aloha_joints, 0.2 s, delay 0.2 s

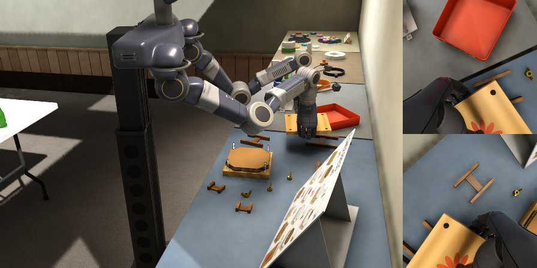R joints -12 65 -47 49 43 -93 142, 572 112 971, 12 68 -72, -4 -72 -69, 60, tips 15 9 124, 21 84 125, 4 84 125, -13 85 122, -27 87 109. L joints 15 48 -10 68 15 -111 88, 580 232 972, 6 -68 -73, -4 -73 68, 60, tips 15 -9 125, 21 -84 126, 4 -84 125, -12 -85 122, -27 -87 109. Torso joints 649. Base. Camera 310 -1369 1658, -11 89 -44, 99 10 -5
[0.261, 0.843, -0.167, 1.180, 0.255, -1.944, 1.531, 0.63, 0.015, -0.009, 0.125, 0.021, -0.084, 0.126, 0.004, -0.084, 0.125, -0.012, -0.085, 0.122, -0.027, -0.087, 0.109, -0.218, 1.128, -0.814, 0.855, 0.753, -1.627, 2.487, 0.62, 0.015, 0.009, 0.124, 0.021, 0.084, 0.125, 0.004, 0.084, 0.125, -0.013, 0.085, 0.122, -0.027, 0.087, 0.109, 0.649, 0.000, 0.000, 0.000]

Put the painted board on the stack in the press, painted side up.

[0.262, 0.841, -0.168, 1.185, 0.255, -1.947, 1.532, 0.62, 0.015, -0.009, 0.125, 0.021, -0.083, 0.126, 0.004, -0.085, 0.125, -0.013, -0.084, 0.122, -0.027, -0.087, 0.109, -0.218, 1.128, -0.814, 0.859, 0.753, -1.630, 2.490, 0.62, 0.015, 0.009, 0.124, 0.020, 0.083, 0.126, 0.004, 0.084, 0.125, -0.013, 0.084, 0.122, -0.027, 0.088, 0.109, 0.649, -0.006, 0.002, -0.007]
